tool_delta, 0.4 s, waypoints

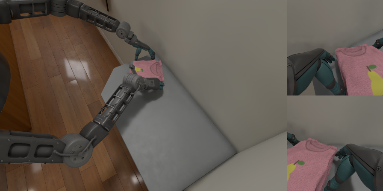R 57 761 549, -7 91 41, 99 1 13, 96, tips 15 -11 123, 21 104 125, 4 104 125, -12 104 122. L 25 762 734, 10 91 -41, -97 0 -23, 96, tips 15 11 123, 21 -104 125, 4 -104 125, -13 -105 121. Base. Camera 816, 2 85 53, 100 -2 0

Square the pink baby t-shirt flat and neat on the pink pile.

R502500500t500500501i500500500m500500500r500500500 L500500500t500500500i500500500m500500500r500500500 B500500500
